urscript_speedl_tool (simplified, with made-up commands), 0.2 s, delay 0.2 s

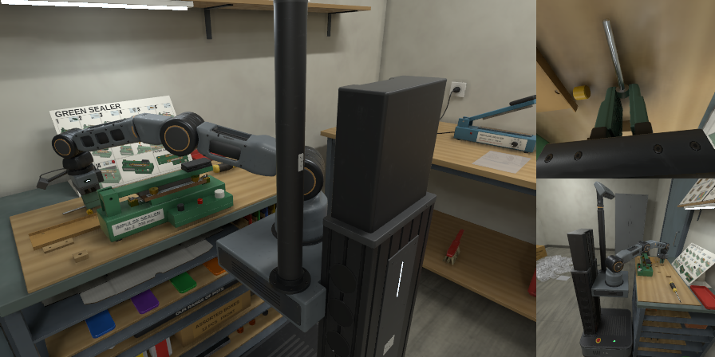R -542 441 884, 5 100 3, -65 1 76, 13. Base. Camera 467, -1 39 92, 100 2 0

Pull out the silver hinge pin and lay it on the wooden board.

speedl(in_tool([0.001, 0.001, 0.003, 0.00, 0.00, 0.00]), a=5)
rq_move(238)
set_base([0.000, 0.000, 0.00])
